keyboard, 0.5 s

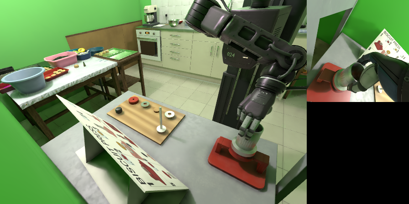R 264 326 289, 0 100 0, -79 0 -62, 55, tips 12 6 105, 20 74 105, 5 73 105, -8 34 49, -18 34 44. Base. Camera 1327, -4 58 81, 100 7 0

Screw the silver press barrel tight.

> q44 z4 thumb 0 2 0 index 1 -1 0 ring 0 1 4 little 0 -1 3
